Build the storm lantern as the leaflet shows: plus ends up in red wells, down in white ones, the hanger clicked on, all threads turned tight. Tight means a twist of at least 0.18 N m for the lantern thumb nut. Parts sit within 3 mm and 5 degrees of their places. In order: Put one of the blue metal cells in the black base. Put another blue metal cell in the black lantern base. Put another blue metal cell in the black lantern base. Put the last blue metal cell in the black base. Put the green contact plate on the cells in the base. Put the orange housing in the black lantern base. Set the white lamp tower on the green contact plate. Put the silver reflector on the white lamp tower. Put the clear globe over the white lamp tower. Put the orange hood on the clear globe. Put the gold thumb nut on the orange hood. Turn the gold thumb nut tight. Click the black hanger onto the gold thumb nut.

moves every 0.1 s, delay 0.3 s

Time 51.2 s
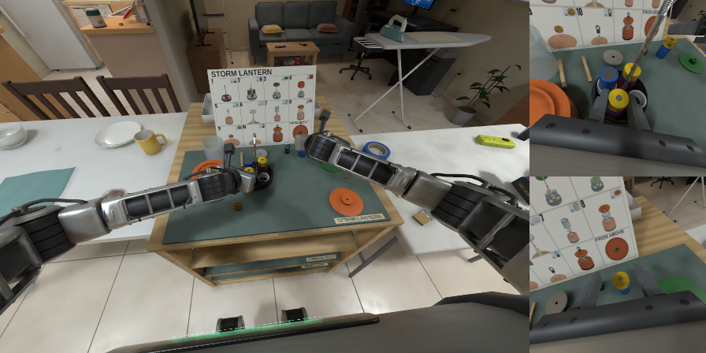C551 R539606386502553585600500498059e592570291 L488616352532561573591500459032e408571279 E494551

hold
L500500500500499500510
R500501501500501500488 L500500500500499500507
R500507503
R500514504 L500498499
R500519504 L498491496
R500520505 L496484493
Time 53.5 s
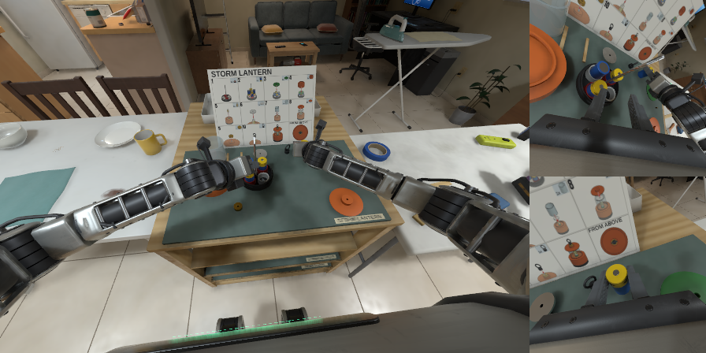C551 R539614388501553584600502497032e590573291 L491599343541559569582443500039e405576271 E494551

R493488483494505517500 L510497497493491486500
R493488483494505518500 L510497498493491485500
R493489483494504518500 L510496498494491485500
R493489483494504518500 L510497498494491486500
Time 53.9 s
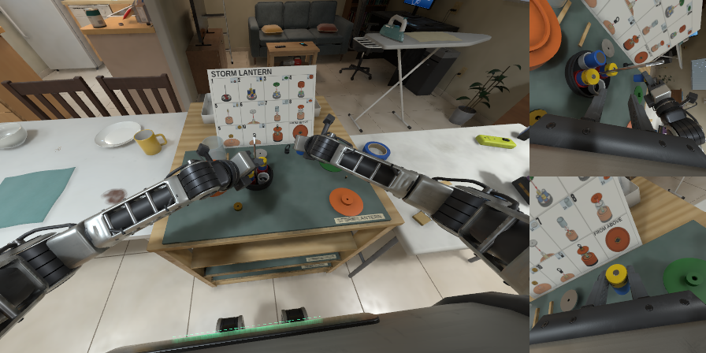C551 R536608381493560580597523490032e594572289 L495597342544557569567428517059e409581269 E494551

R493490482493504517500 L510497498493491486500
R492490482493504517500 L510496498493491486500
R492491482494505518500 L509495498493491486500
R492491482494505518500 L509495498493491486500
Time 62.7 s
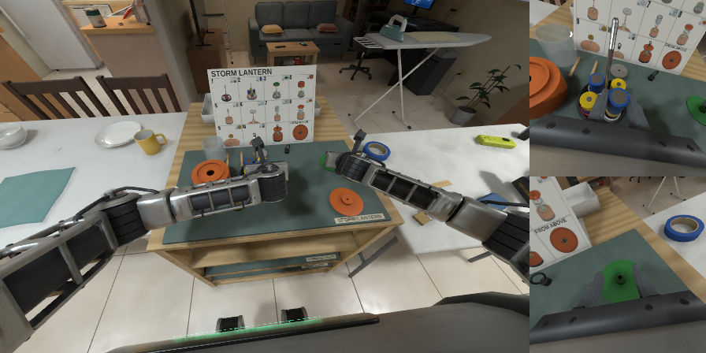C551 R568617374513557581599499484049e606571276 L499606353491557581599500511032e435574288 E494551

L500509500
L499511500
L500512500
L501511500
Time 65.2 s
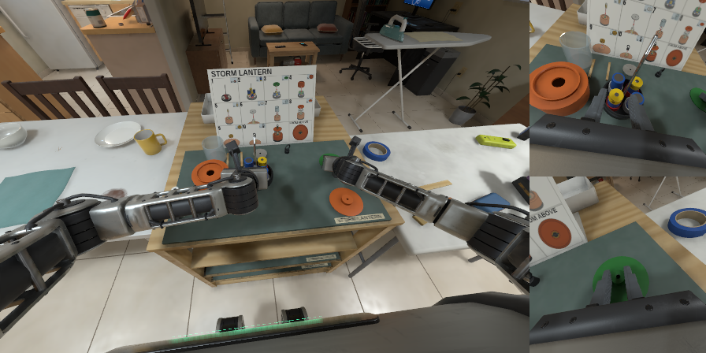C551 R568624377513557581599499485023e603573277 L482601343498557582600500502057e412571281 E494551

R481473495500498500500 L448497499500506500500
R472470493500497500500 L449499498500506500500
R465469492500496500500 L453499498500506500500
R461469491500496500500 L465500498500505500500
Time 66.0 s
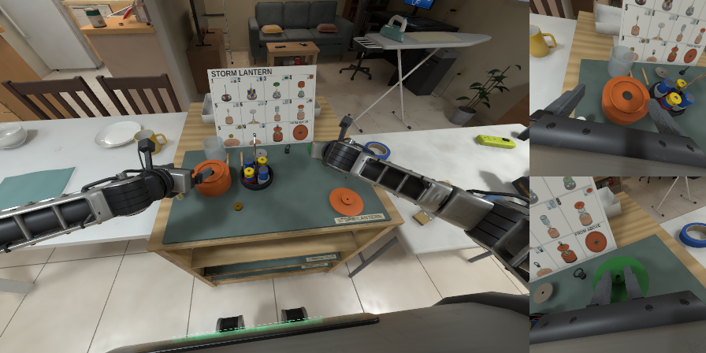C551 R547602372507557582600499492023e601571283 L443600342512557581599500485110e379552256 E494551

R461468491500496500500
R461467490500496500500
R461467490500496500500
R460469490500496500500
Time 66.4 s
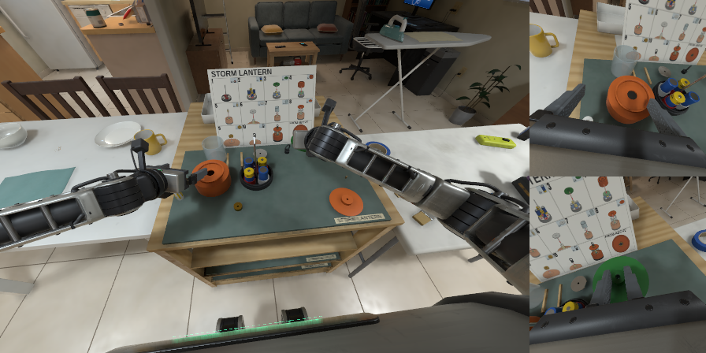C551 R530588368502557582600499498023e592571290 L441600341513558581599500485110e378551255 E494551

R459472490500496500500
R457478490500496500500
R456486490500496500500
R459496490500496500500
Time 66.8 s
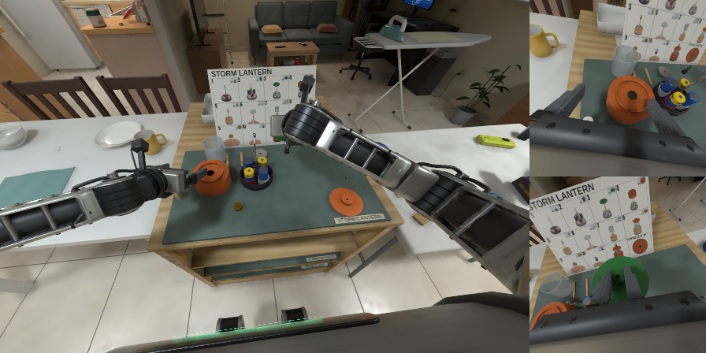C551 R513574363497557582600499504023e579569300 L441600341513558581599500485110e379551255 E494551

R465505491500496501500
R478511494
R490512497
R497507499
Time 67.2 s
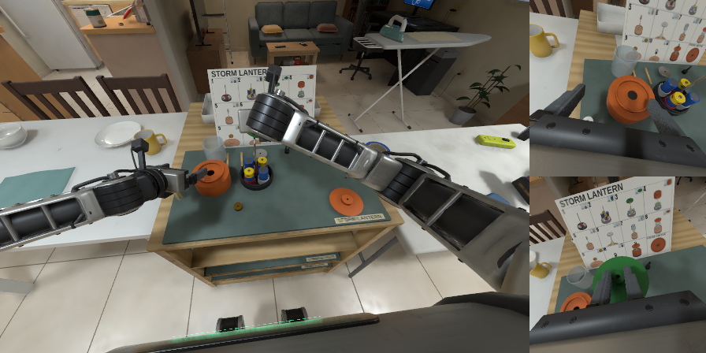C551 R495572359492557582599499510023e565569304 L442600341513558581599500485110e379551255 E494551

R499503500
R499501500
hold
hold
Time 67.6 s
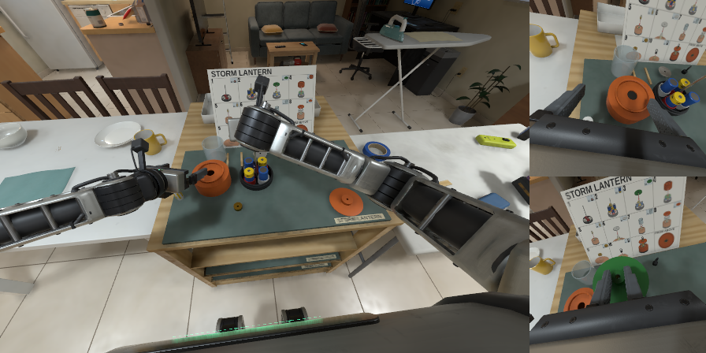C551 R493575358491557582599500511023e564570303 L442600341513558581599500485110e379551255 E494551

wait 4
L500501500
hold
hold
hold
R501503500
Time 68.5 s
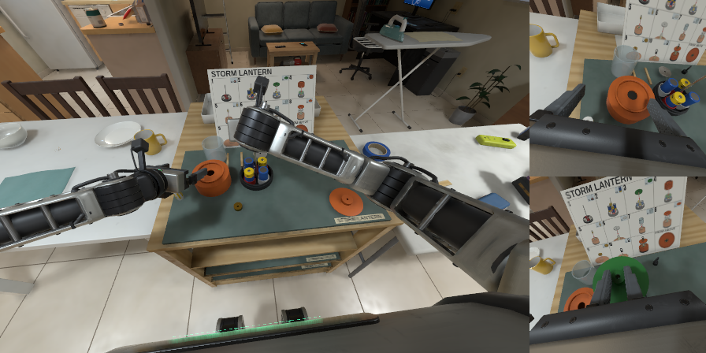C551 R492575358491557582599500511023e564570303 L441600342513558581599500485110e379551255 E494551

R501506500
R500508500
R500509500
R500514500
R500520500
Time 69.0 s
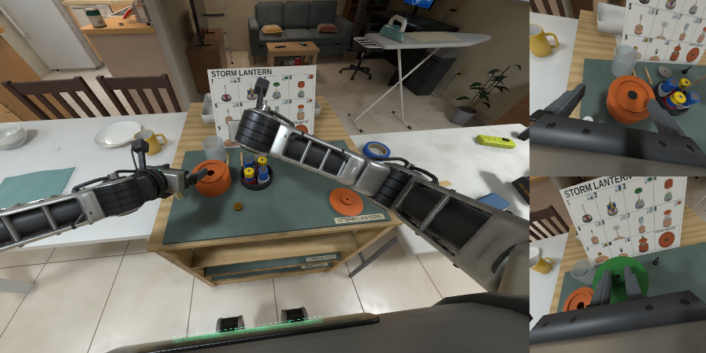C551 R493577358491557582599500511023e564571303 L441600341513558581599500485110e379551255 E494551

R500528500
R501534500e504514488
R500537500
R500537500
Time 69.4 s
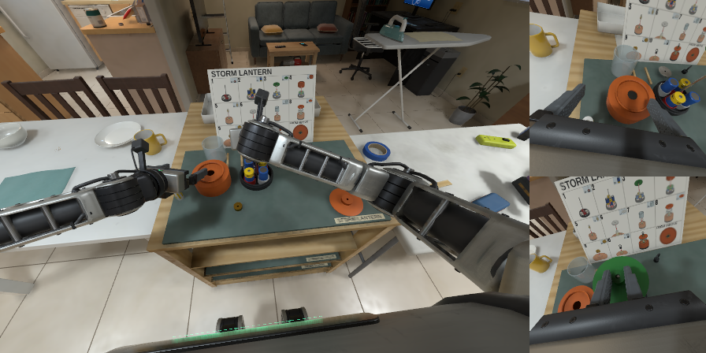C551 R492584358491557582599500511023e566574300 L441600341513558581599500485110e379551255 E494551

R500533500
R500529500
R500520500
R500512500
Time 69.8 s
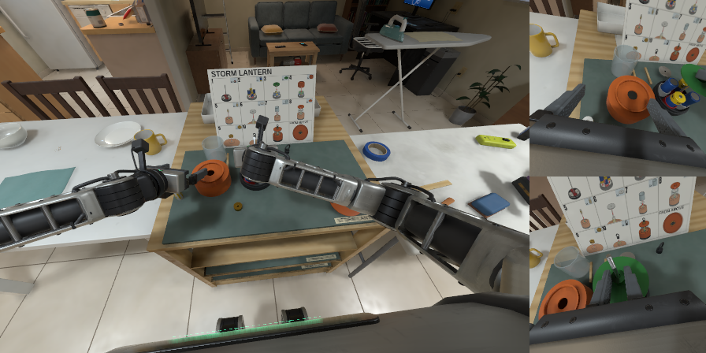C551 R493600358491557582599500511023e567579295 L441600341513558581599500485110e379551255 E494551

R500506500
hold
hold
R500501500500500500517
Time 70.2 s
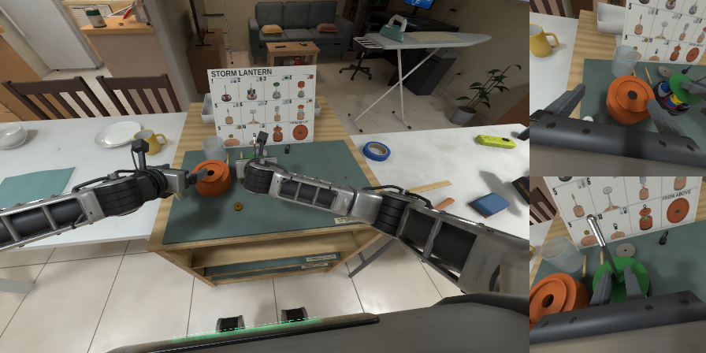C551 R493608358491557582599500511023e567581294 L441600341513558581599500485110e379551255 E494551

R500500500
hold
R500498498 L501500501
R501495491 L507503504
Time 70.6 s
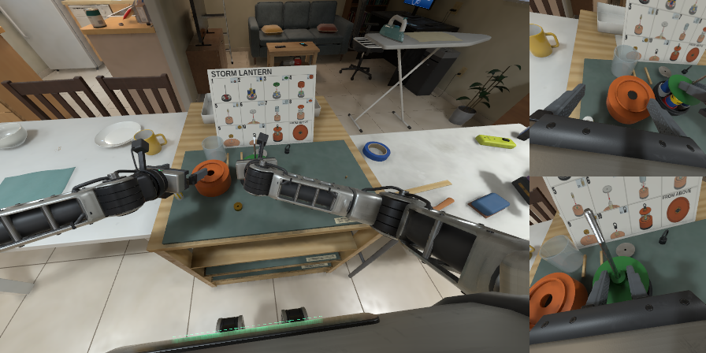C551 R493608358491557582599500511040e567581293 L441600341513558581599500485110e379551255 E494551

R503493483 L513507508
R505490477499501500500 L521511512
R509488476497502500500 L525513515500500501500
R518485479492505502500 L521511513
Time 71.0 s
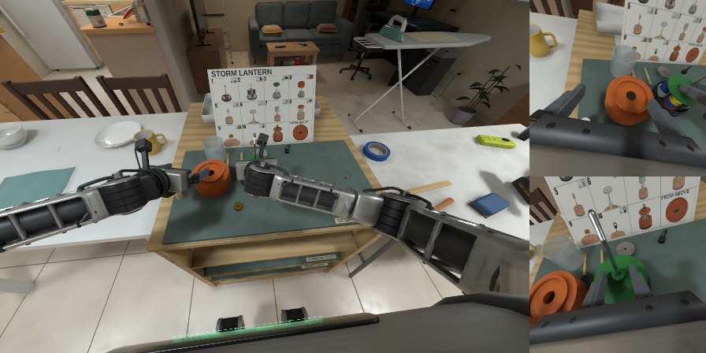C551 R493606354491557582599500511040e568581293 L444602343513558581599500485110e381553258 E494551

R528483484488509503500 L514507508
R533482493486510504500 L507504504
R535483503485511504540 L503502502
R537486513484511504540
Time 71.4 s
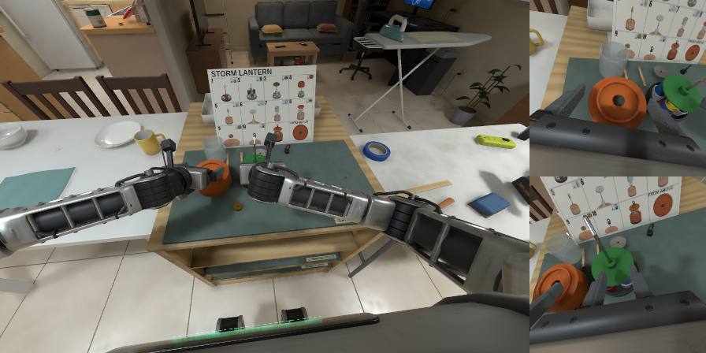C551 R501600345495565576600503503040e572581291 L453606349512558581599500485110e387559265 E494551

R537489520484511504534
R536491523485511504500e505490507
R534493524485512504500
R533494525485511504500
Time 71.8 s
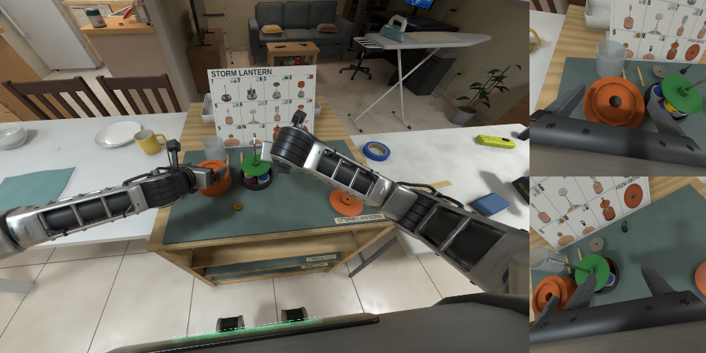C551 R516594350502581559599508486082e578577294 L454607349512558581599500485110e388560266 E494551

R534494525485511504500
R532495525486511504500
R529496523487510503500
R522497517490507502500
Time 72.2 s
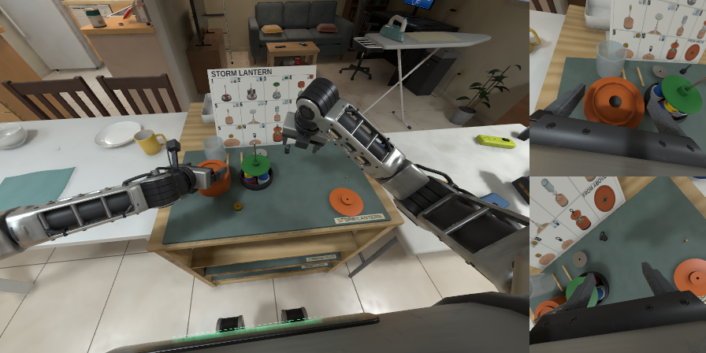C551 R531591360504592539594509467082e579572298 L454607349512558581599500485110e388560266 E494551

R515497511493505502500
R508498506
R503499504499501500500
hold
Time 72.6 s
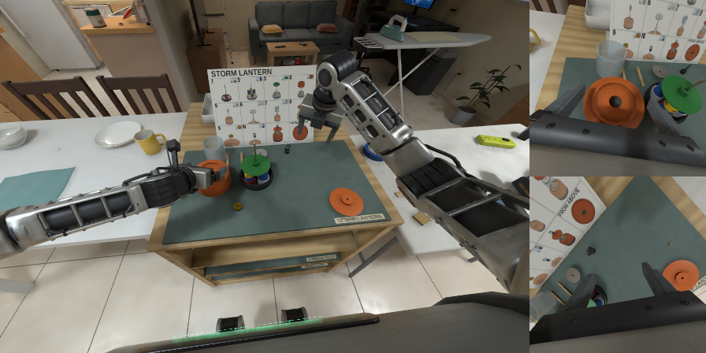C551 R541589368504597522589507456082e578566303 L454607349512558581599500485110e388560266 E494551

hold
hold
L501505503
L502511506
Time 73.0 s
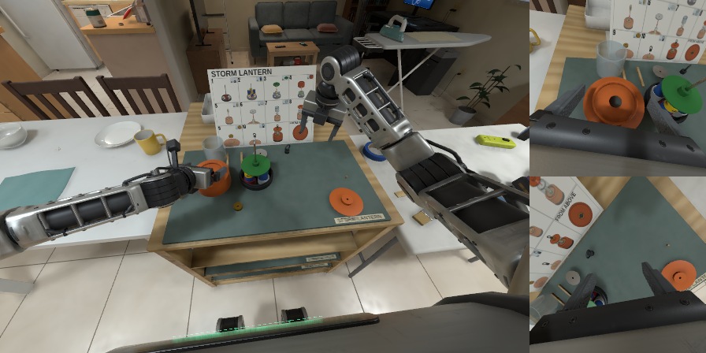C551 R542589369504598521589506455082e578565303 L454607349512558581599500485110e388560266 E494551

L502513506
L501511505
L500507503
L500504501
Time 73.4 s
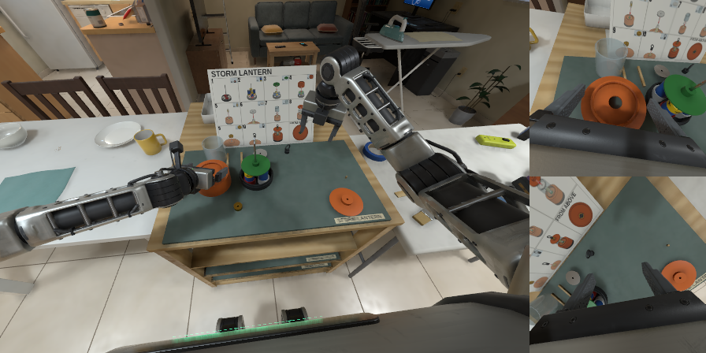C551 R542589369504598522589506455082e578565303 L454610351512558581599500485110e390562267 E494551

hold
L500500500
hold
L500499500501500500460
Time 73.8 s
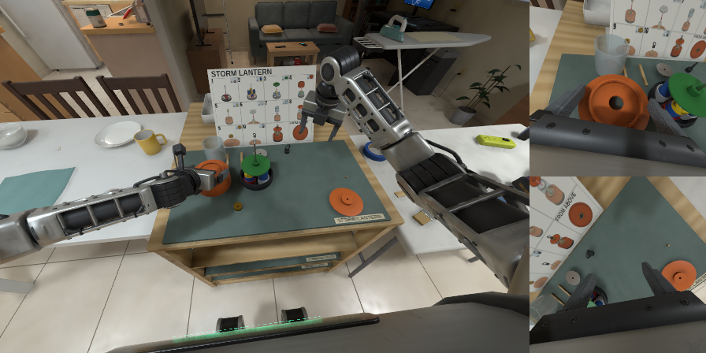C551 R542589369504598522589506455082e578565303 L454612352512558581599500485110e390563267 E494551

L500500500501500500460
L500500500500500500460
L500500500500500500490
L500495500500500500490
L500486500500500500490
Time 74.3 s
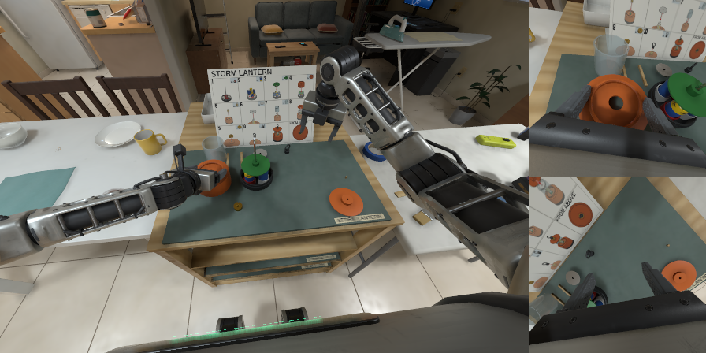C551 R542589369504598522589506455082e578565303 L454612352512557581599500485092e390563267 E494551

L503475501
L506466501
L509459502
L512453502
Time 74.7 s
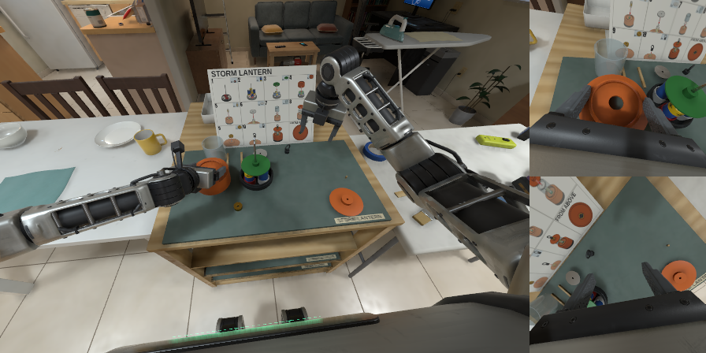C551 R542589369504598522589506455082e578565303 L455607352512557581599500485092e389560268 E494551

L515449503
L517449503
L519449503
L522450503
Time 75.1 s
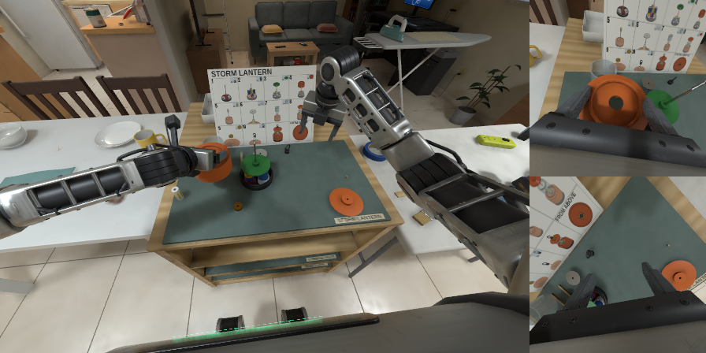C551 R542589369504598522589506455082e578565303 L460587353512557581599500485092e390553273 E494551

L525455504
L529463505
L534473506
L539484506
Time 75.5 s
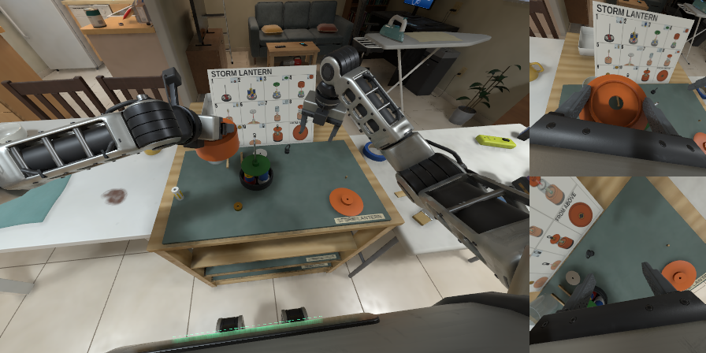C551 R542589369504598522589506455082e578565303 L469566354512557581599501485092e396545284 E494551

L540495506
L536503506
L526511505
L515522502
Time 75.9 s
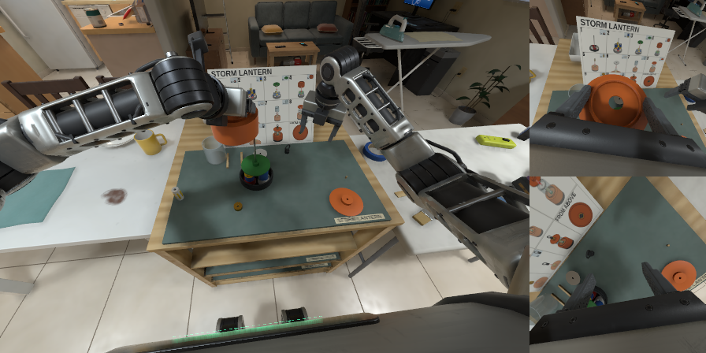C551 R542589369504598522589506455082e578565303 L485558357512557581599501485092e410542295 E494551

L506532500
L501539500
L500543500
L500544499
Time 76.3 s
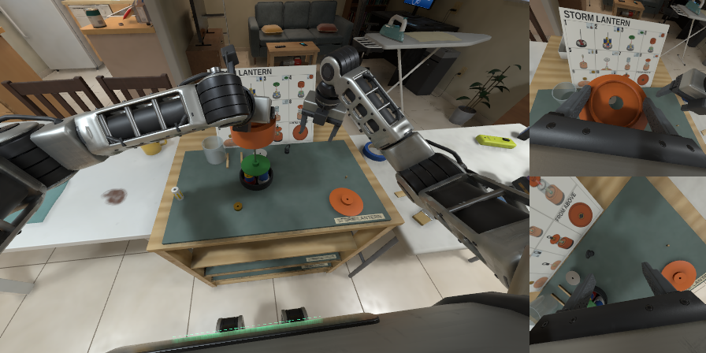C551 R542589369504598522589506455082e578565303 L493567358512557581599501485092e417547297 E494551

L499544499
L499543500
L500537500
L501528499
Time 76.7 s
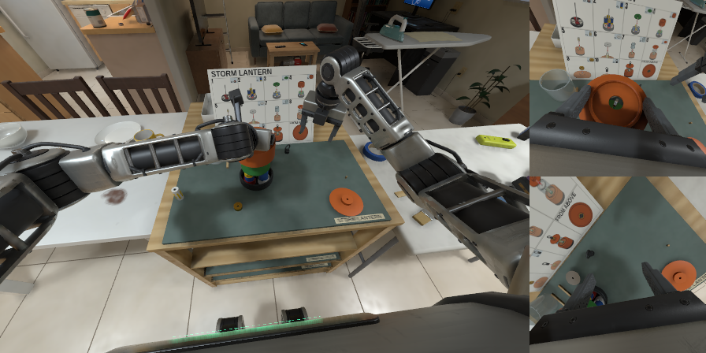C551 R542589369504598522589506455082e578565303 L493586358512557581599501485092e417556293 E494551

L500517499
L500508500
L500502500
hold
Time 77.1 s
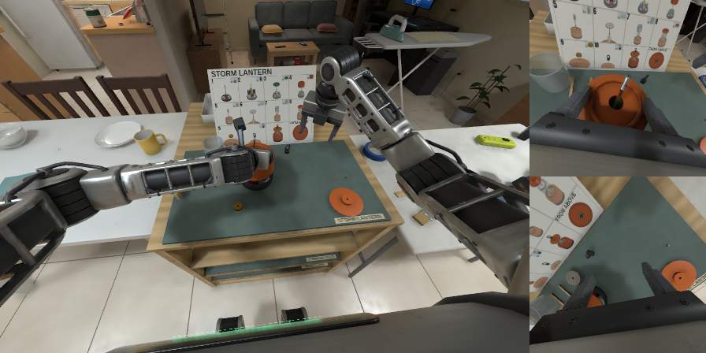C551 R542589369504598522589506455082e578565303 L493599358512557581599501485092e418562291 E494551

hold
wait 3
L500506500
L500512500
L500513500
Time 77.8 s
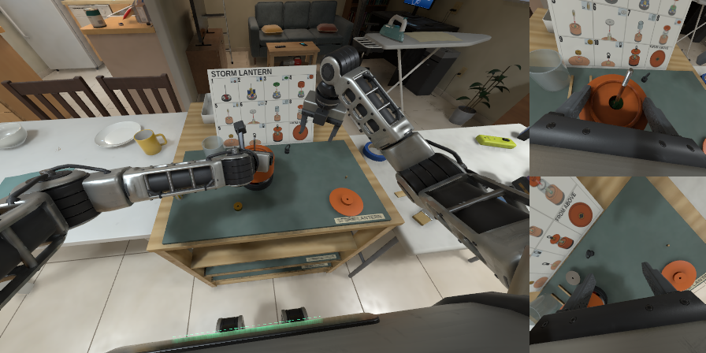C551 R542589369504598522589506455082e578565303 L493600358512557581599500485092e418562291 E494551

L500510500
L500509499
L500509499
L500506500
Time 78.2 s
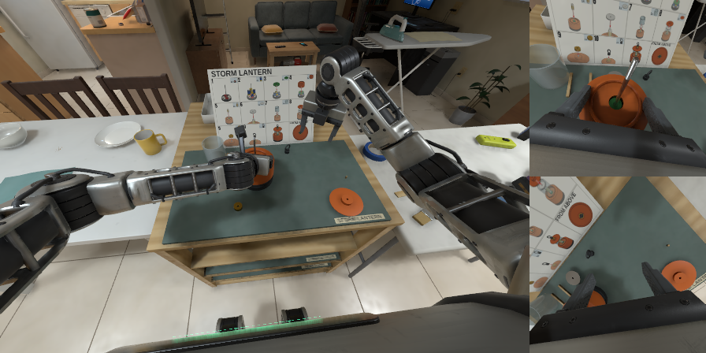C551 R542589369504598522589506455082e578565303 L493604358512557581599500485092e419564290 E494551

hold
hold
L499501500500500500517
L499500500
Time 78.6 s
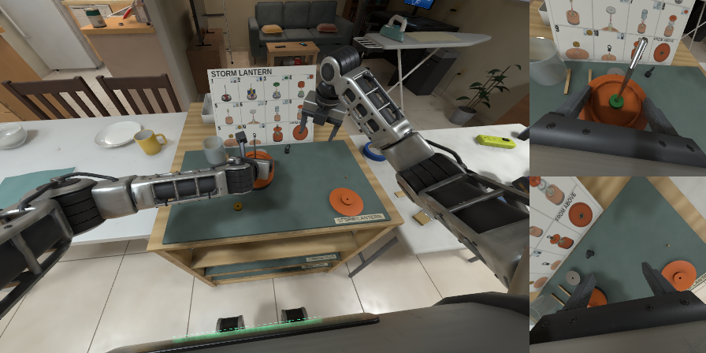C551 R542589369504598522589506455082e578565303 L493607358512557581599501485092e419565289 E494551

hold
hold
hold
hold
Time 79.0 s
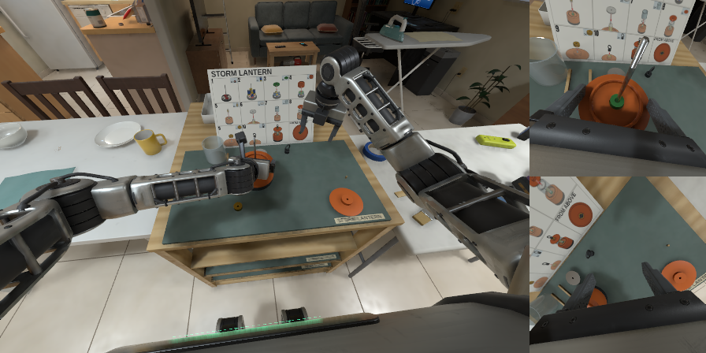C551 R542589369504598522589506455082e578565303 L493607358512557581599500485109e419565289 E494551

L500498496
L499495489
L497493482
L495492479
L488491478500499500500
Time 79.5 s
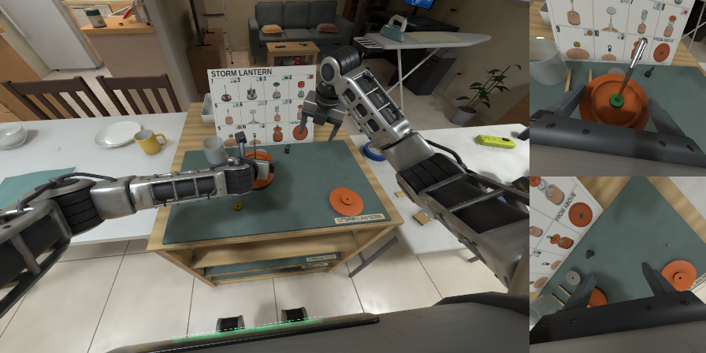C551 R542589369504598522589506455082e578565303 L493606356512557581599501485109e418565289 E494551

L478491479500498500500
L467493481500498500500
L458496483500497500500
L453501486500497500500
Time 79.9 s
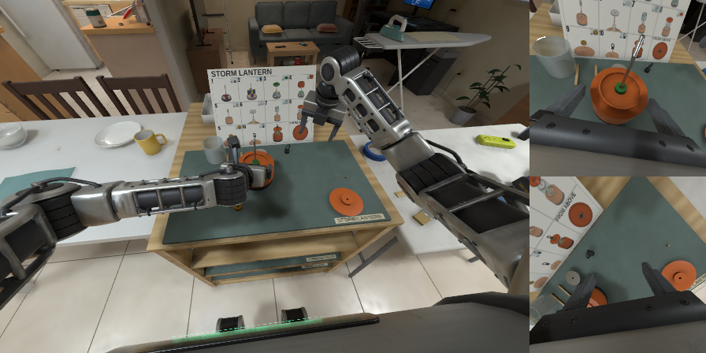C551 R542589369504598522589506455082e578565303 L487602346511557582599501486109e411565285 E494551

L452505489500497500500
L452508492500497500460
L452510493499497500460
L451511493499497500460
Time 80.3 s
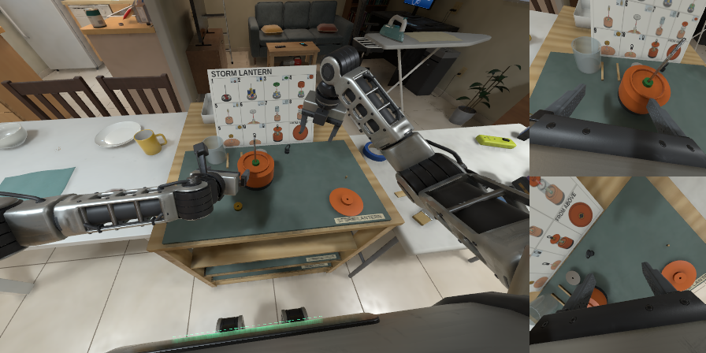C551 R542589369504598522589506455082e578565303 L468602340508557582600500490109e395561274 E494551

L451510493500497500480
L453509492500497500500e478482469
L455507492500497500500e481481471
L463506493
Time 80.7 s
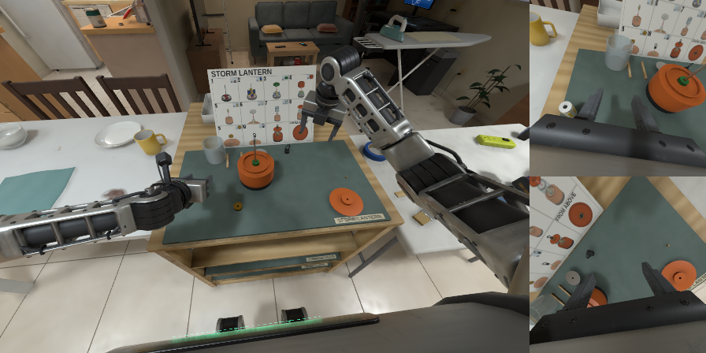C551 R542589369504598522589506455082e578565303 L446607337505557582600500494049e382555260 E494551

L474504494500499500500
L485502497500499500500
L493501499
hold
